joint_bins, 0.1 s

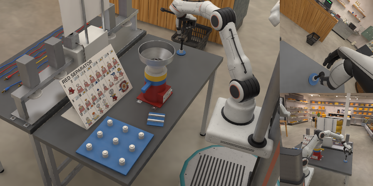R joints 41 35 76 -58 65 62, 534 -550 912, -1 -1 -100, -19 -98 1, 43, tips 21 35 177, 34 98 178, 9 99 178, -14 57 94, -30 55 85. Torso joints 424. Base. Camera 53 1395 2086, 28 -71 -65, -93 -37 0

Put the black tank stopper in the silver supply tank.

128 128 133 127 123 134 80 128 128 128 128 128 128 128 128 128 128 128 128 128 128 128 128 128 128 128
